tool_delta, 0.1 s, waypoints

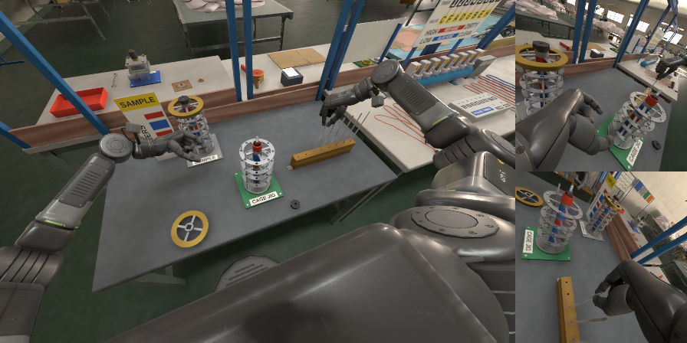R 271 441 541, -5 100 2, -95 -5 32, 0, tips 15 38 124, 17 54 126, 7 44 71, -10 40 63, -21 39 57. L -195 444 390, 81 58 -13, -15 0 -99, 29, tips 15 -16 125, 15 -76 125, 6 -44 74, -10 -40 66, -21 -39 60. Base. Head -21 54. Camera 685, 0 82 57, 100 0 0

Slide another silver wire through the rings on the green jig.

R501500501500500500500t501506498i501493497m500500498r500500498l501501499 L500500499t500500500i500500500m500500500r500500499l499499499 B500500500 E504499
